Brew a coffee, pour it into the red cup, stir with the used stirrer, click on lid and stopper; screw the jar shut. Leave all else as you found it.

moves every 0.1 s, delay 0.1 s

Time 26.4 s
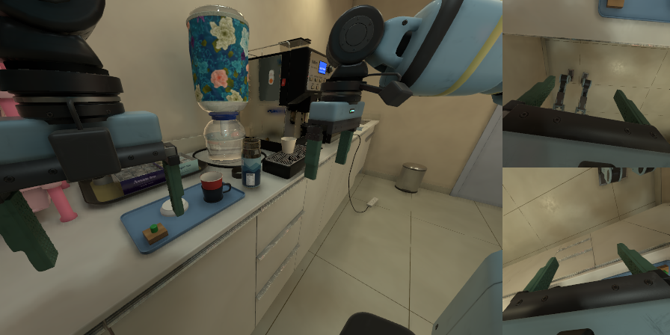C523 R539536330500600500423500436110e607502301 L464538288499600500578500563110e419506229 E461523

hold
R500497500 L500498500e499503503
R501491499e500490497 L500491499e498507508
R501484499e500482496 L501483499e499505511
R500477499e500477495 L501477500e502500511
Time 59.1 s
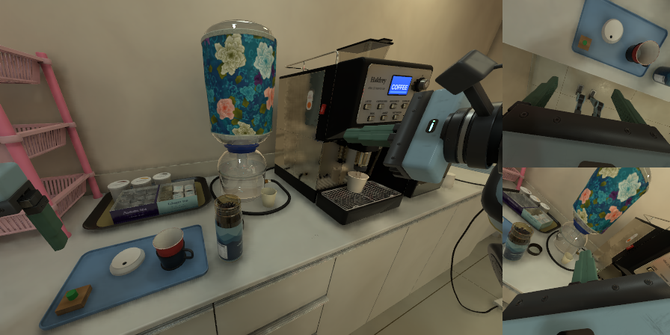C522 R546517329454517587544419539000e618567296 L417552291493599513588500548100e373527230 E483522

hold
hold
hold
hold
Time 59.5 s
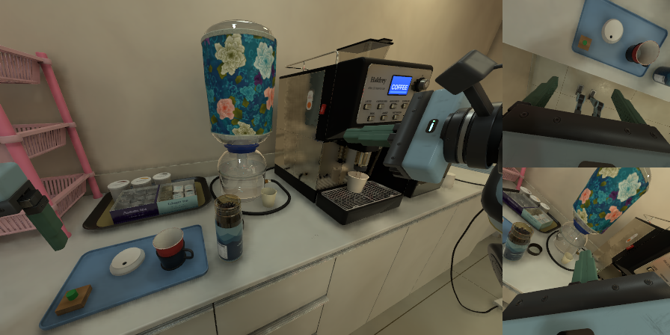C522 R546517329454517587544419539000e618567296 L417552291493599513588500548100e373527230 E483522

hold
hold
hold
hold
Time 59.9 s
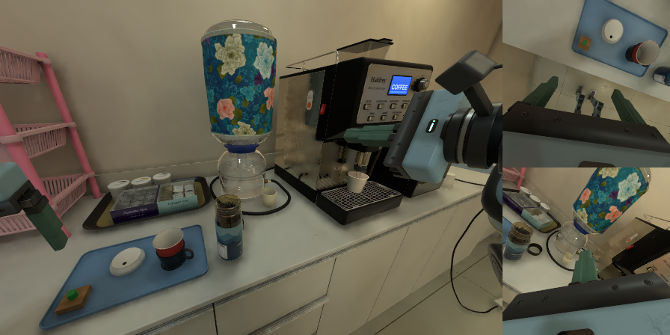C522 R546517329454517587544419539000e618567296 L417552291493599513588500548100e373527230 E483522

hold
hold
hold
hold
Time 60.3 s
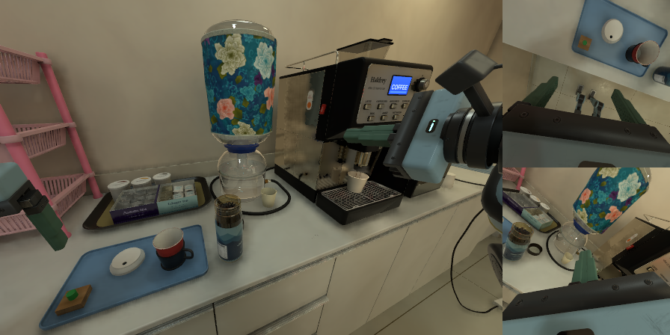C522 R546517329454517587544419539000e618567296 L417552291493599513588500548100e373527230 E483522

hold
hold
hold
hold
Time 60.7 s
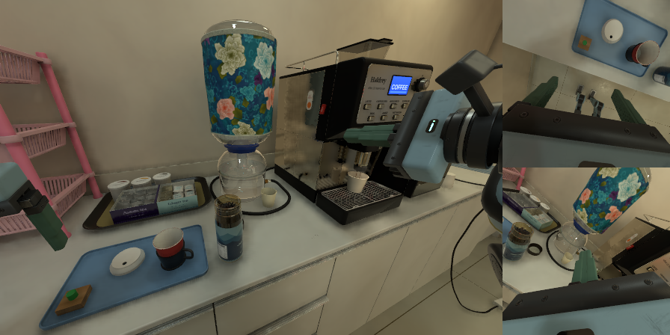C522 R546517329454517587544419539000e618567296 L417552291493599513588500548100e373527230 E483522

hold
hold
hold
hold
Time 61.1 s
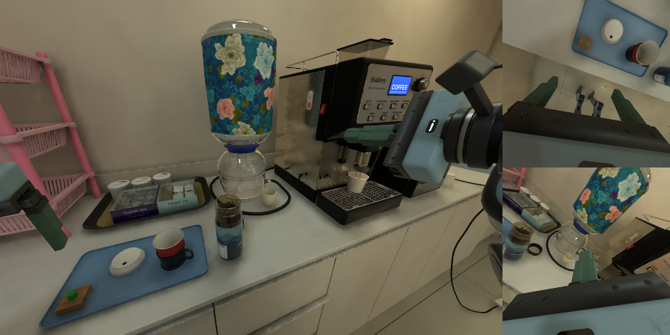C522 R546517329454517587544419539000e618567296 L417552291493599513588500548100e373527230 E483522

hold
hold
hold
hold
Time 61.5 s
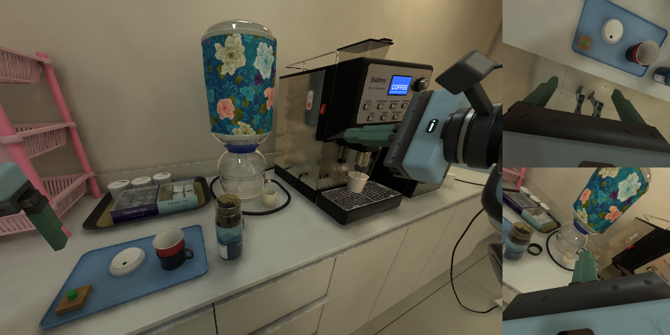C522 R546517329454517587544419539000e618567296 L417552291493599513588500548100e373527230 E483522

hold
hold
hold
hold
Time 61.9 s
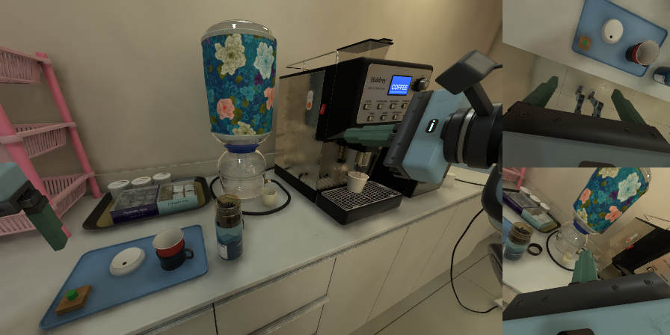C522 R546517329454517587544419539000e618567296 L417552291493599513588500548100e373527230 E483522

hold
hold
hold
hold
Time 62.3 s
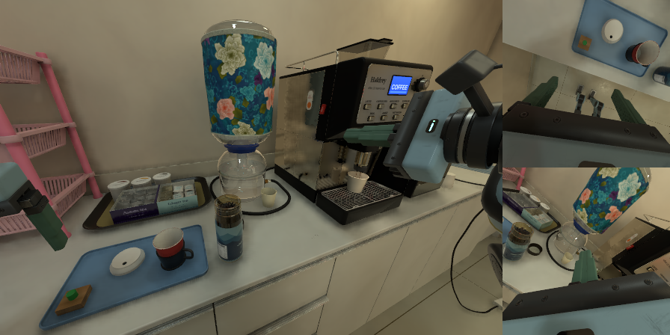C522 R546517329454517587544419539000e618567296 L417552291493599513588500548100e373527230 E483522

hold
hold
hold
hold
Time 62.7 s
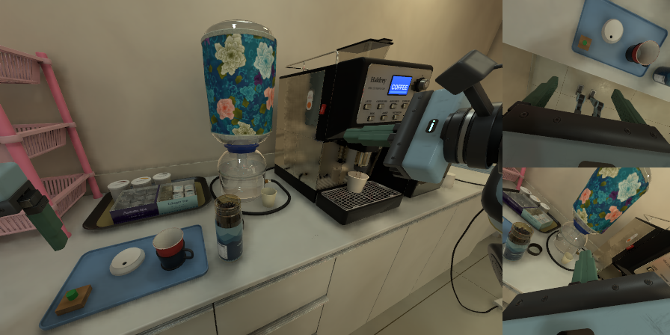C522 R546517329454517587544419539000e618567296 L417552291493599513588500548100e373527230 E483522

hold
hold
hold
hold
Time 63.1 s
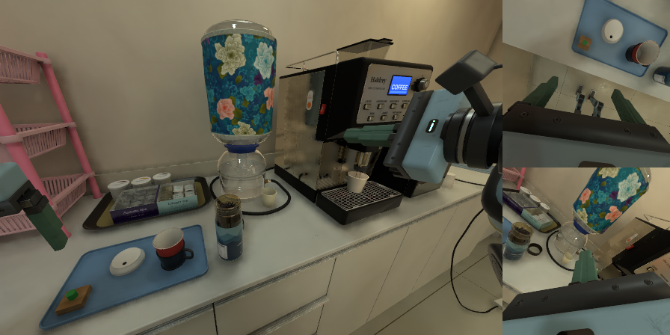C522 R546517329454517587544419539000e618567296 L417552291493599513588500548100e373527230 E483522

hold
hold
hold
hold
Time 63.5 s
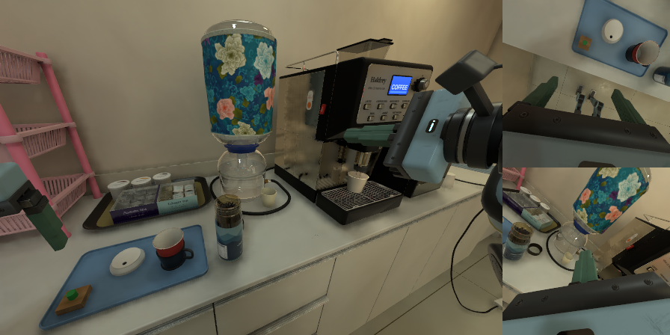C522 R546517329454517587544419539000e618567296 L417552291493599513588500548100e373527230 E483522

hold
hold
hold
hold
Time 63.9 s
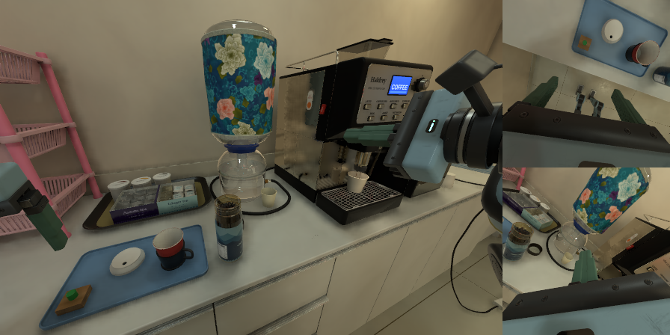C522 R546517329454517587544419539000e618567296 L417552291493599513588500548100e373527230 E483522

hold
hold
hold
hold
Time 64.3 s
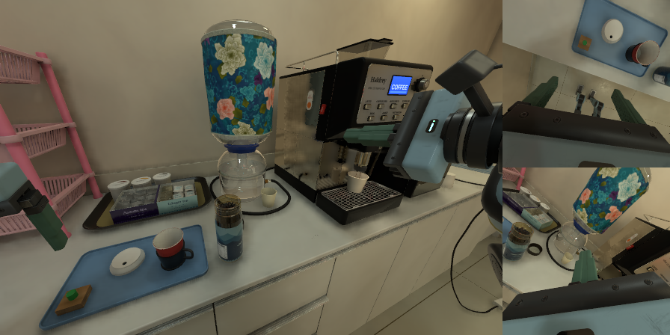C522 R546517329454517587544419539000e618567296 L417552291493599513588500548100e373527230 E483522

hold
hold
hold
hold
